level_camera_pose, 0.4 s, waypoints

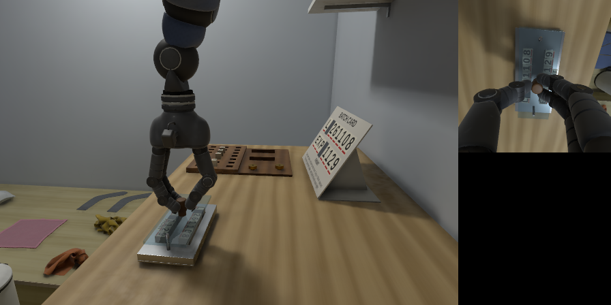R -93 245 526, -1 100 0, -99 -1 14, 7, tips 0 -15 176, 15 12 177, -15 16 177. Base. Camera 1122, 0 27 96, 100 1 0
R477561381499600500401499514007t500500500i500500500m500500500 B500500500

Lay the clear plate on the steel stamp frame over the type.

R477563382499600500401499514000t500513494i500493497m500487494
